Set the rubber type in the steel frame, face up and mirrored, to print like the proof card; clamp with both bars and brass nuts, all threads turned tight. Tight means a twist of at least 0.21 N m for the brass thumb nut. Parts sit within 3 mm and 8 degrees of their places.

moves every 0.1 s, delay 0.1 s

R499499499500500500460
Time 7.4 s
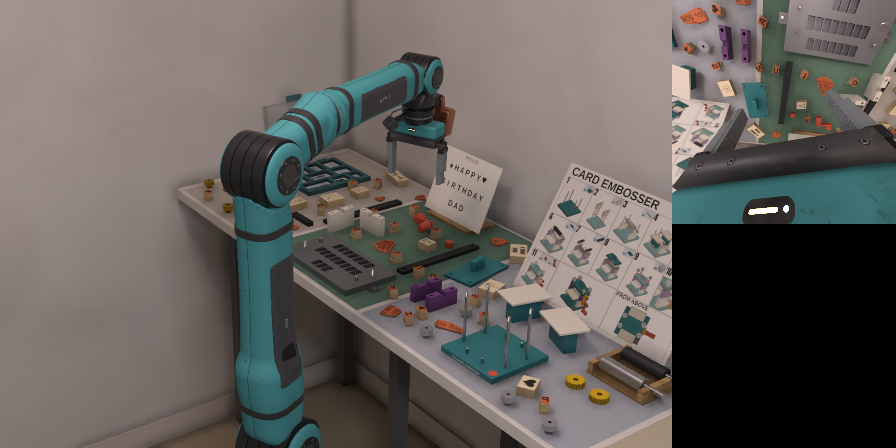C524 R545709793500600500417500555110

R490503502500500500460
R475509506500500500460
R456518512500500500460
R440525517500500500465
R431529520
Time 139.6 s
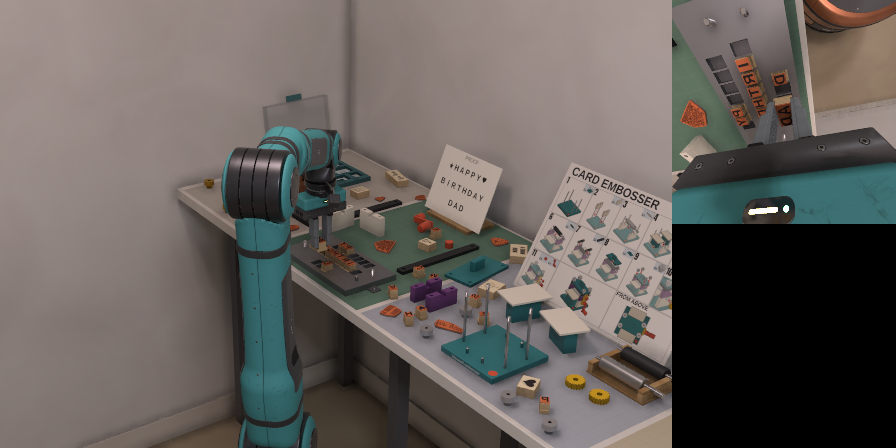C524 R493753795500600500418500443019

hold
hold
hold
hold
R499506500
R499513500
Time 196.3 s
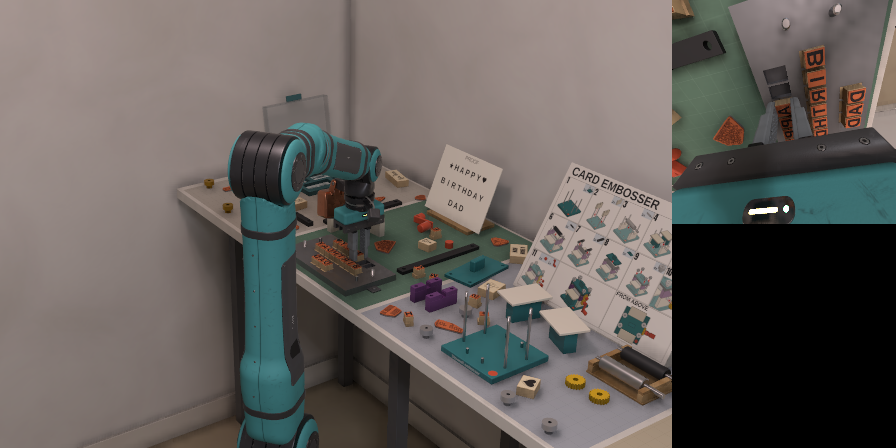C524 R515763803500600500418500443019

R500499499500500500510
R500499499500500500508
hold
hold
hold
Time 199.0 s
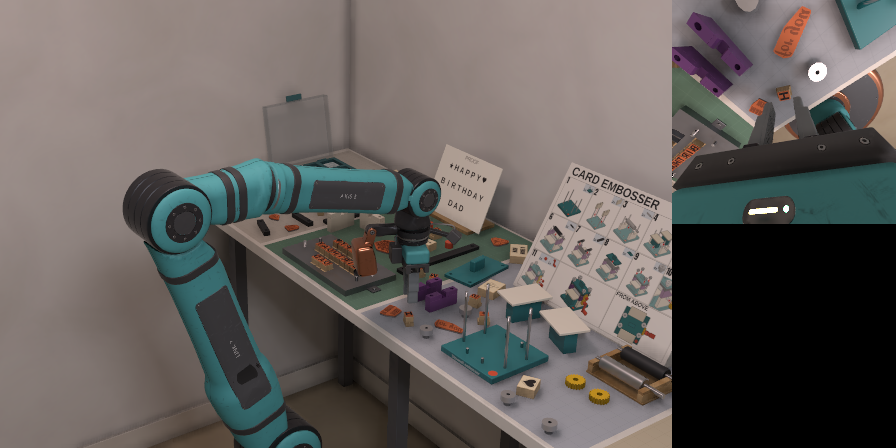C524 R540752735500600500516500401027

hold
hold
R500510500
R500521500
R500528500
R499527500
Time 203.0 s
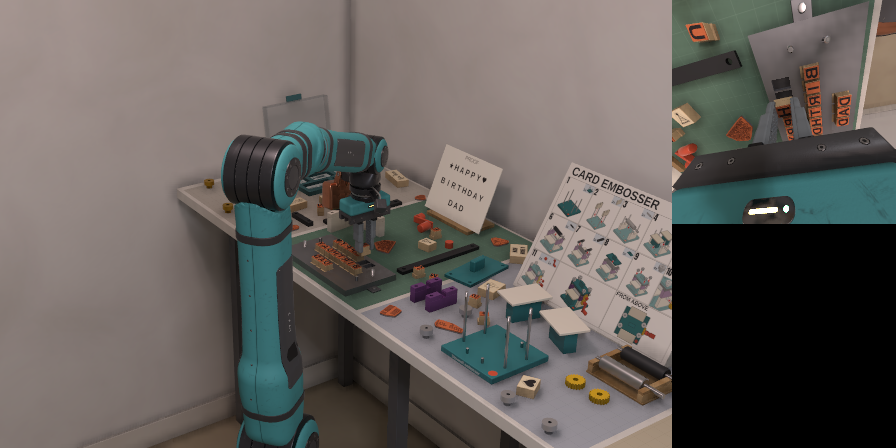C524 R518756798500600500418500442019

hold
hold
R500506499
R500513499
R500516499
R500514499
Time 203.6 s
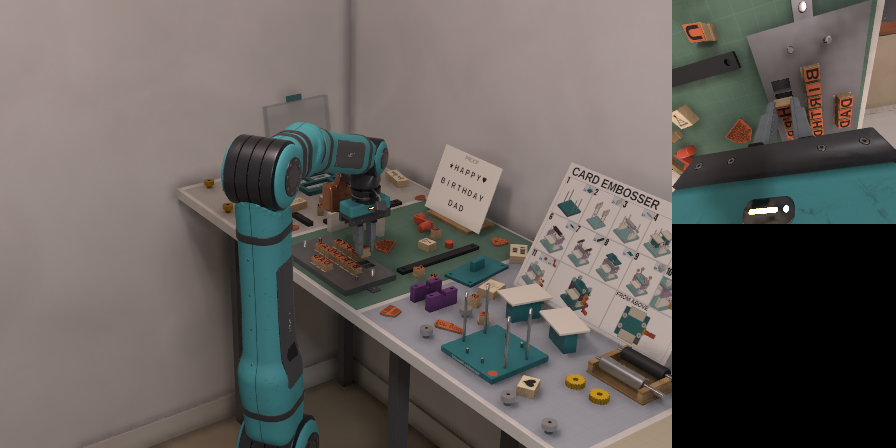C524 R518758798500600500418500442019

R500512499
R500510499
R500507499
hold
hold
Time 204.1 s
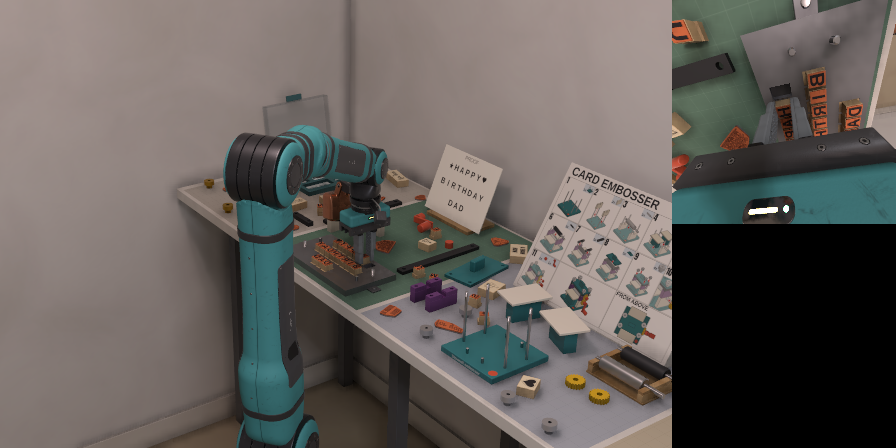C524 R518763798500600500418500442019

R500499499500500500500
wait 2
R499499499500500500510
R499499499500500500508
hold
R500499499
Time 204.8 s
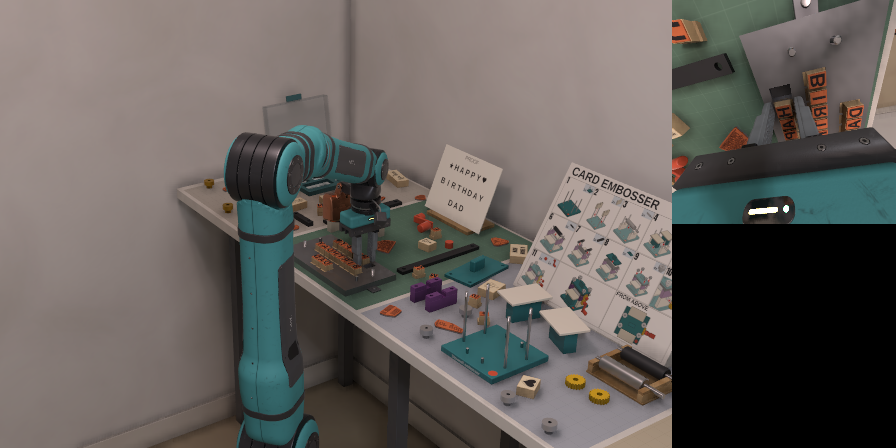C524 R518763798500600500418500442029

hold
hold
R501483499
R504466496500501500500
R517455483499505499500
R531455469498509498500
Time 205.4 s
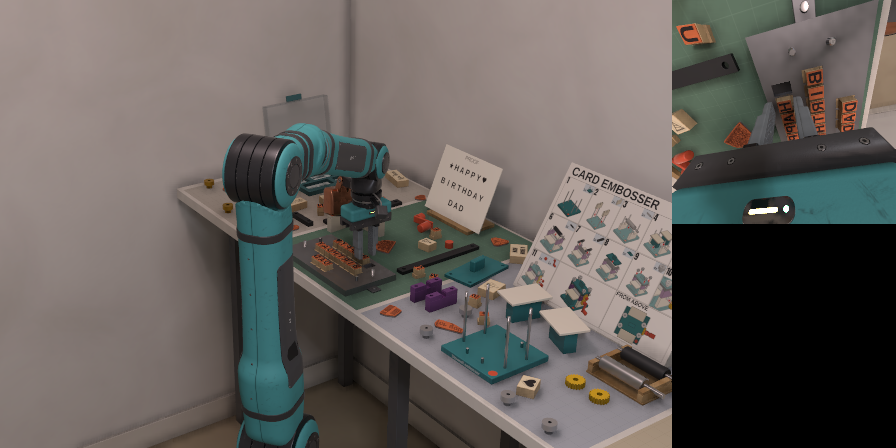C524 R519758798500600500418500443027

R546468456496514498500
R555481447495517497500
R560493443494520497500
R562497440493521497500
R562499439493522497500
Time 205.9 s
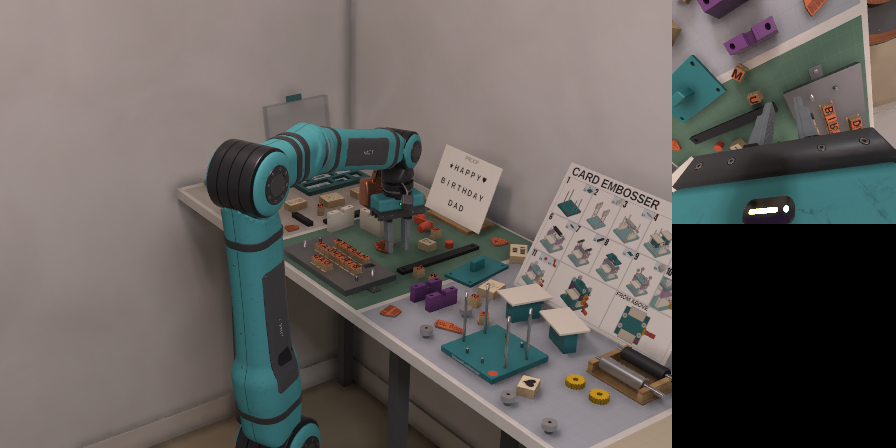C524 R538748780502600495408500461027

R562499439492523497500
R561499439493523498500
R561499439492522498500
R560499440493519499500
R557499443494516499500
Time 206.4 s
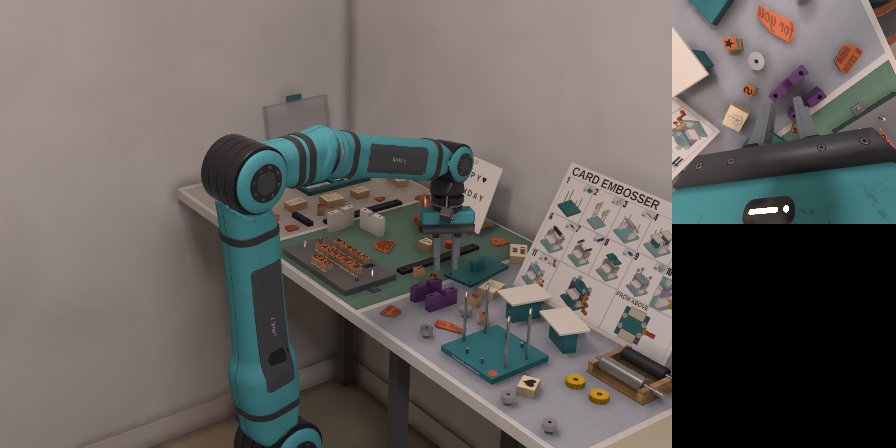C524 R563747756500599485400499492027

R548500453495512499500
R536499464496509499500
R522499478
hold
hold
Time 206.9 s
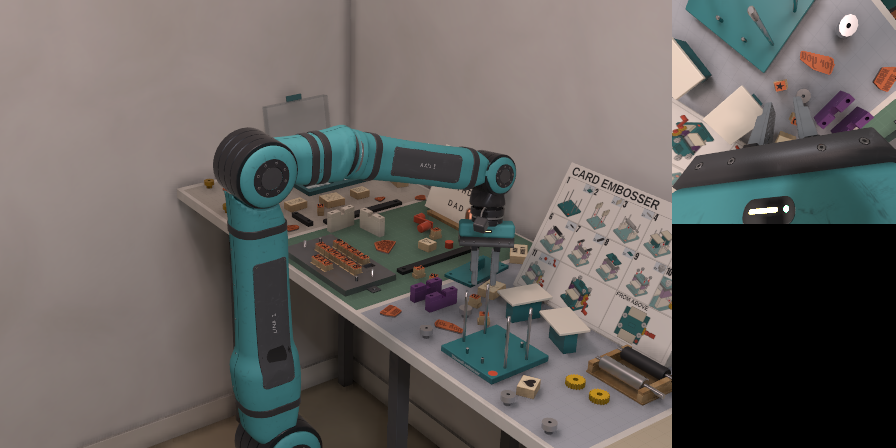C524 R579747741498598480400499506027

hold
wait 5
R498499500
hold
hold
hold
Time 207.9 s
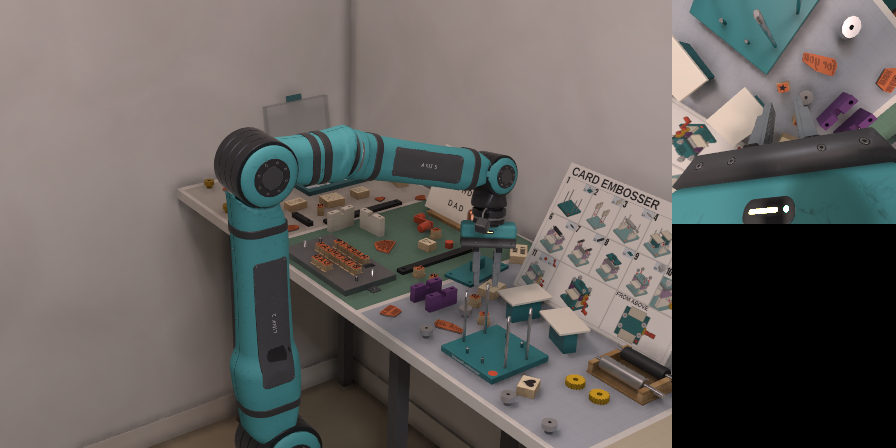C524 R579747740499598479400500506027

R499514496
R498528492500501500500
R498538490
R498538490
R498532491
R499525493
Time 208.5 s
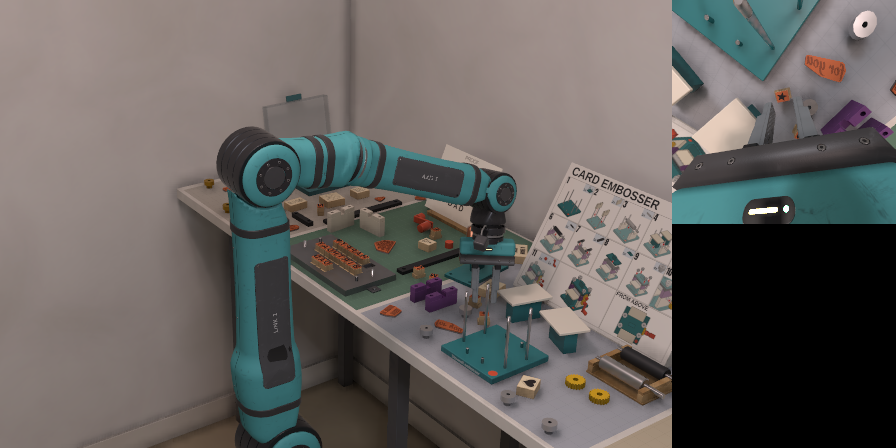C524 R579758738498598479400500507027

R499515496
hold
hold
hold
hold
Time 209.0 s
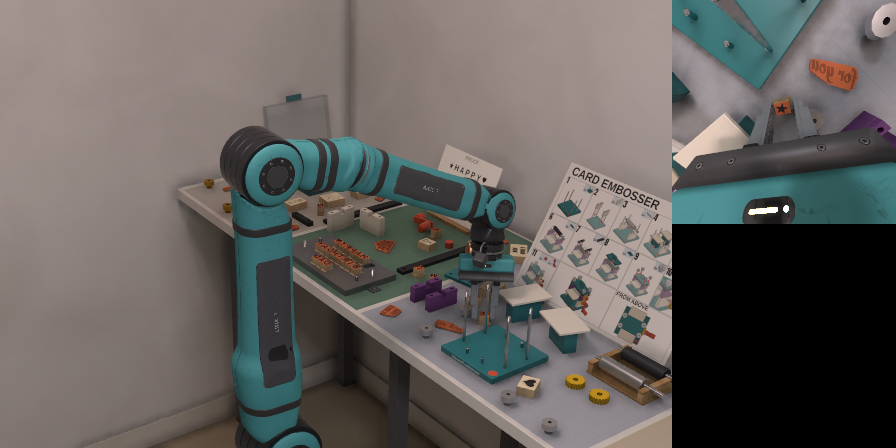C524 R579764736498598479400500507027

R499499500500501500473
hold
hold
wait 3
R500482503
R499464507500501499500
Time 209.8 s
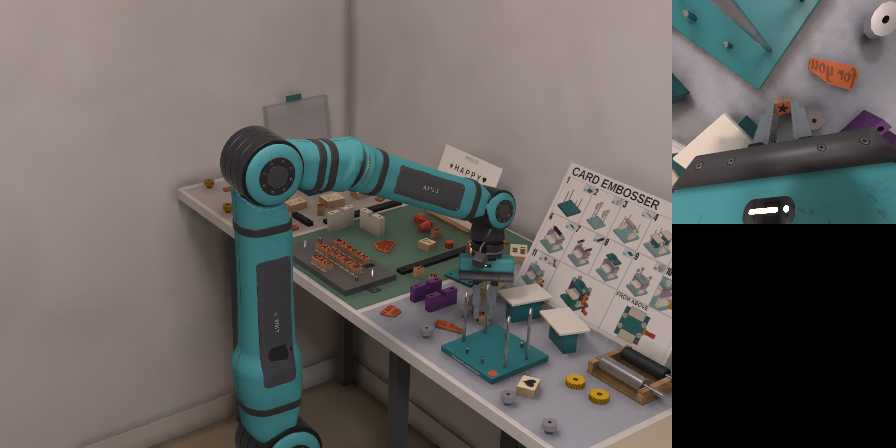C524 R579764736498598479400500508019

R495445514500510499500
R487439520500521500500
R470452532500537500500
R454471543500550500500
R444488549500559500500
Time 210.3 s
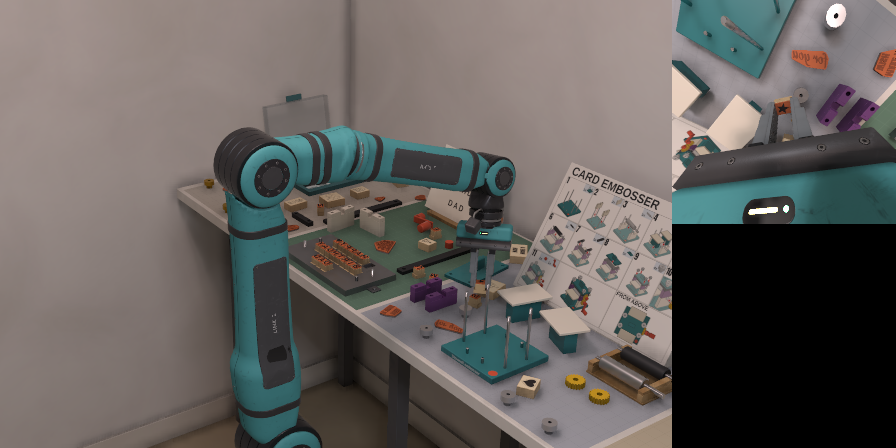C524 R576747743495598480404500527019

R443495551501563501500
R444498549501565501500
R446499548501566501500
R448500547501565501500
R449500547501564501500
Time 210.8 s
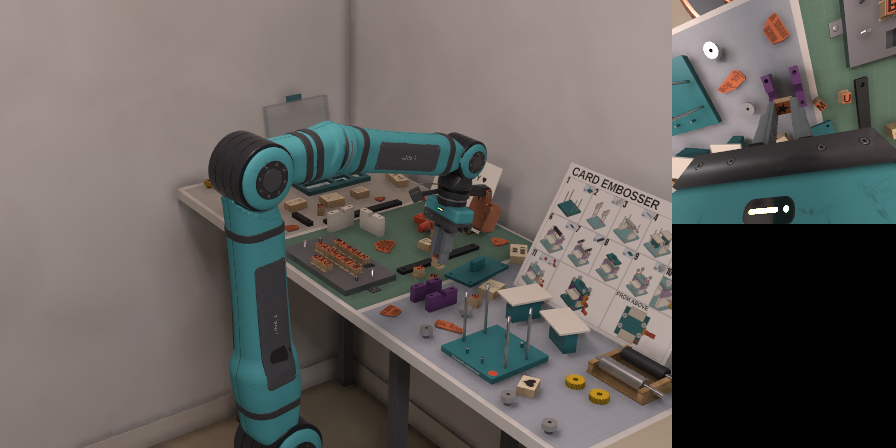C524 R554744762482598491457501590019

R450500547501563501500
R449500548501562501500
R449500548501561501500
R449509548501558501500
R451522546501553501500
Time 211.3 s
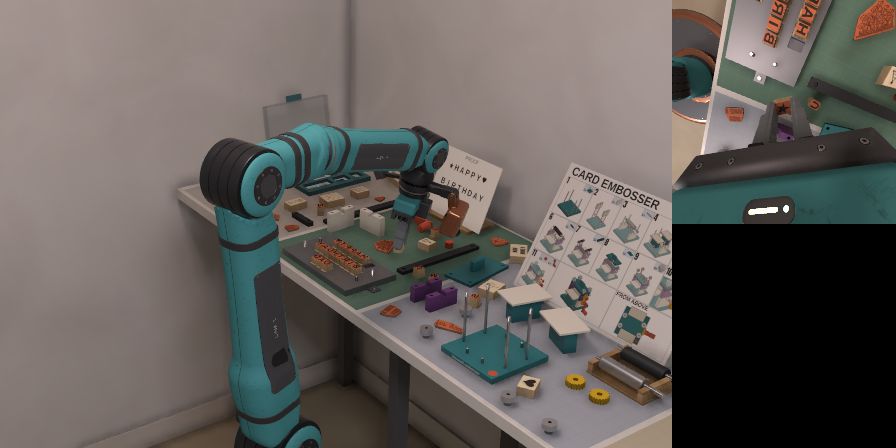C524 R534744781482598508541500591019

R462531536501540501500
R475534523501525500500
R488526510
R495516503
hold
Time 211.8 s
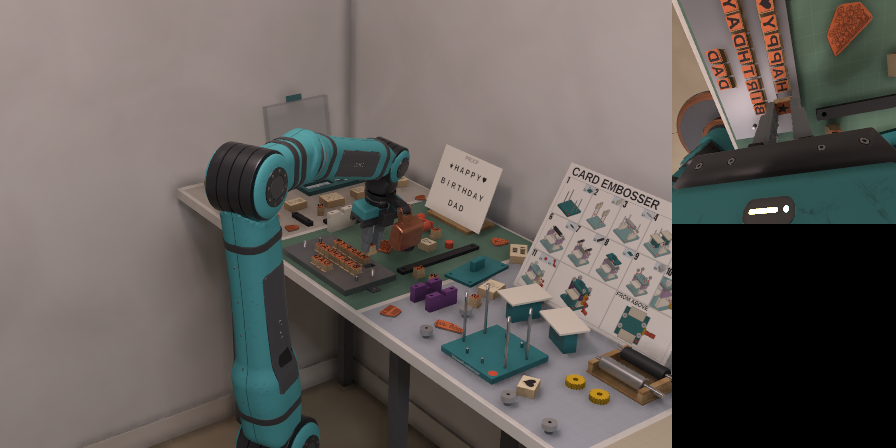C524 R521754794488598517581500559019

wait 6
R500499499
hold
hold
R501506499
R501513498
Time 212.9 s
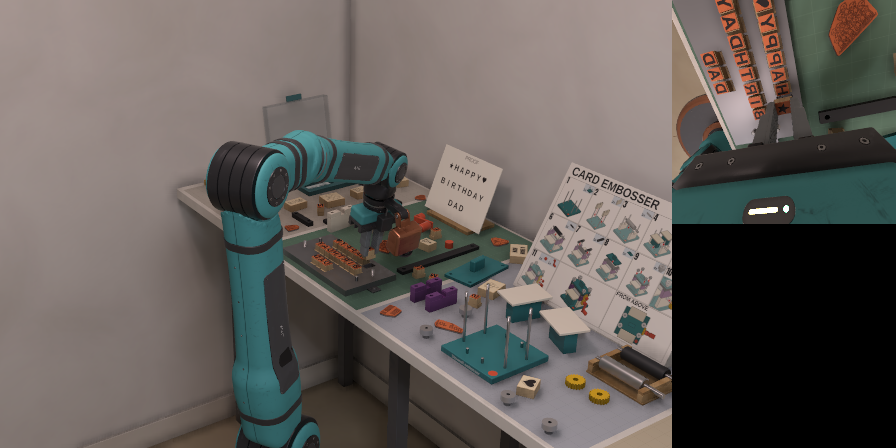C524 R520756795488598517582500558019

R501516498
R500514499
R500511499
R500510499
R500507499
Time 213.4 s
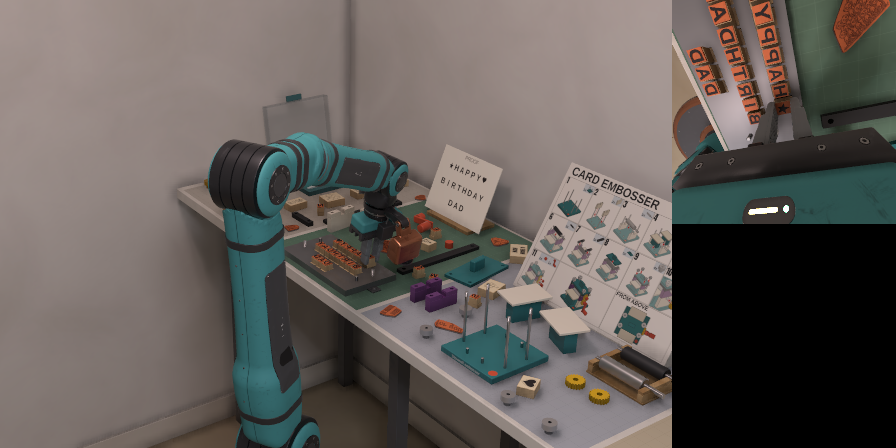C524 R521761794488598517582500558019

hold
hold
hold
R500500499500500500510
R500500499500500500508
hold
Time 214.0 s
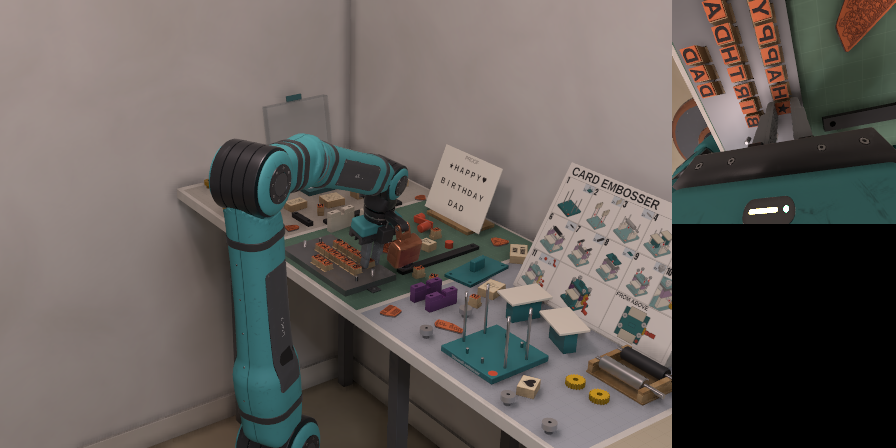C524 R521763794488598517582500558027

hold
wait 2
R499481501
R500465505500496500500
R502455521498484498500
R505457539496470497503
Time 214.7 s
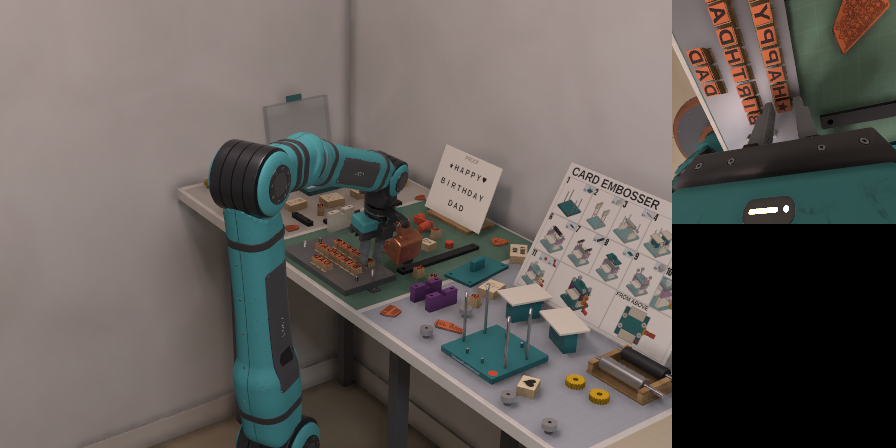C524 R521759795488598517581500558027

R508470559495456495500
R511484572495447493500
R512494579496443492500
R512499582498443492500
R513500583499446492500
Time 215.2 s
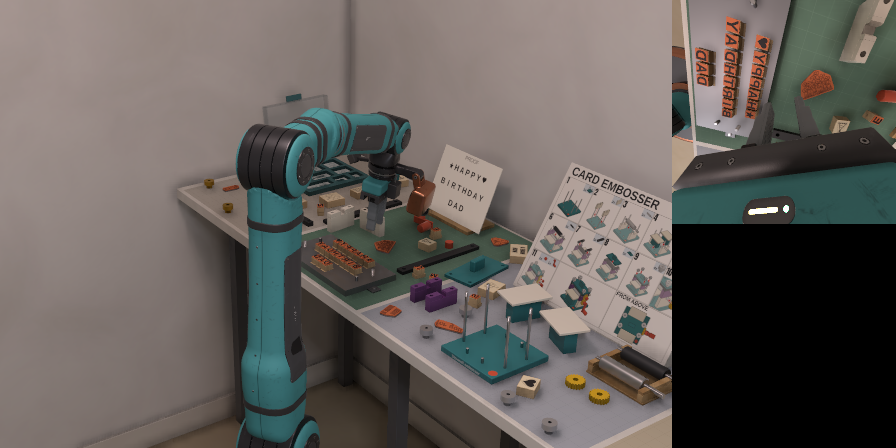C524 R524748817489599504537500593030

R513500583500449493500
R514500584501455494500
R515500584502462495500
R515500584502470497500
R516500583502478498500
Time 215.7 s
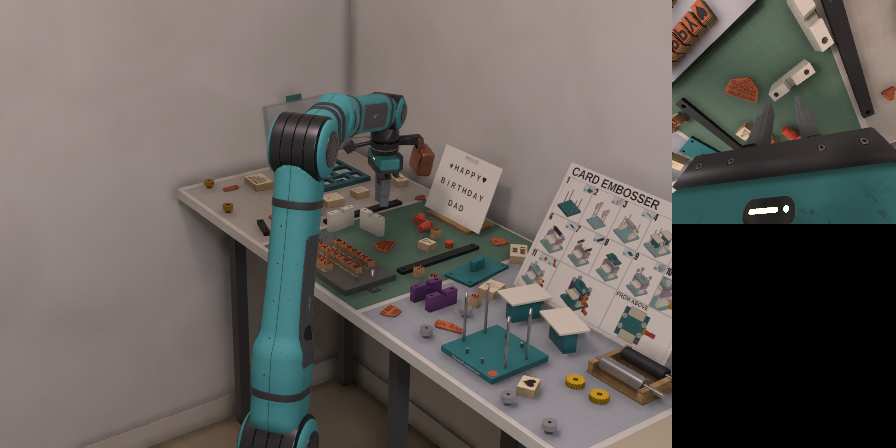C524 R529748851498600499469501595030

R517500582501484500500
R517500578501487500500
R515500565501490500500
R512501548501492500500
R508500527
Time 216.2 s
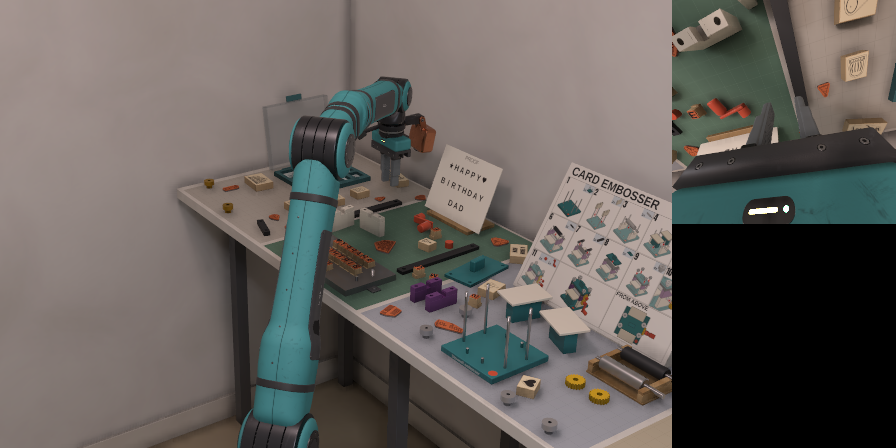C524 R536748883500600499446500584030

hold
hold
hold
hold
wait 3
R500498499
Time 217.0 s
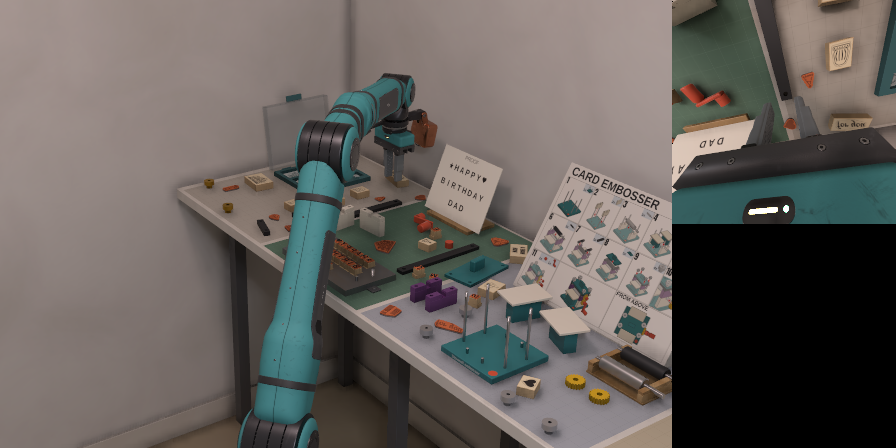C524 R538748890500600500443500582030

hold
R500497499
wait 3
R501510499
R501522499
R501534499
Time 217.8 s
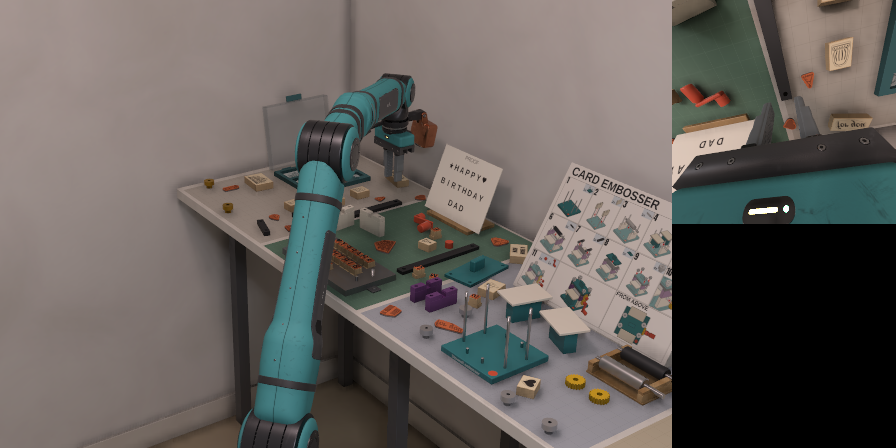C524 R538749890500600500443500582030

R500539499
R500536499
R500530499
R500522499
R500517498
